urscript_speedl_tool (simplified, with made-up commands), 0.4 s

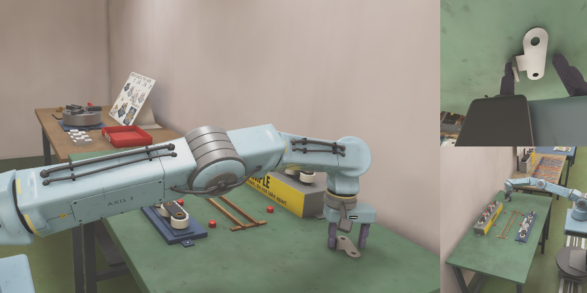R 276 436 800, 0 100 1, 100 0 6, 59. Base. Camera 454, 1 28 96, 100 -5 0

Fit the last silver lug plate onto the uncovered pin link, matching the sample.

speedl(in_tool([0.000, 0.001, 0.012, 0.00, 0.00, 0.00]), a=5)
rq_move(46)
set_base([0.000, 0.000, 0.000])
